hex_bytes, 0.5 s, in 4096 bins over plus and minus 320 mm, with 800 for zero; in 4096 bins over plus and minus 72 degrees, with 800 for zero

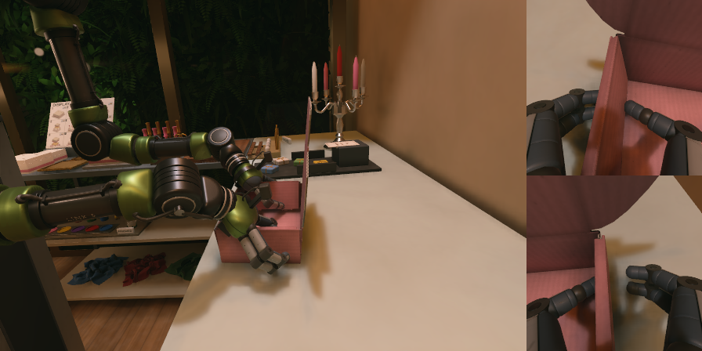R 16 309 456, 68 72 -15, -17 -4 -99, 29, tips 0 -24 129, 12 23 131, -12 22 130. L 28 307 688, 71 70 -5, -7 0 -100, 25, tips 0 21 131, 12 -21 131, -12 -22 132. Base. Camera 331, -3 31 95, 100 8 0

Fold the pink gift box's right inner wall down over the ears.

8017FD8068007FC7FFC388007FF8068008008008008008007FE7FD80A7DC8037FFFFF8007927BE80086D7C580086B7C4800800801
